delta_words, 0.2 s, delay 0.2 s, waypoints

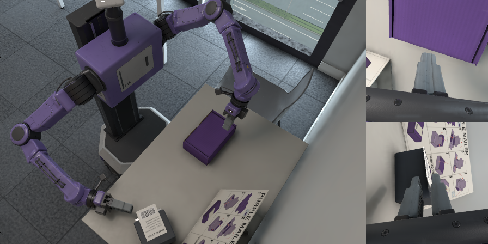R -187 1155 319, 97 0 -26, 0 -100 0, 17. L 189 1085 633, -25 93 -29, 60 38 71, 0. Base. Camera 1230, 1 86 52, 100 -1 0

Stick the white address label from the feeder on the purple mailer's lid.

R right 36 down 1 near 13 tipaway 0 open 3 L left 1 down 1 tipaway 0 B500500500
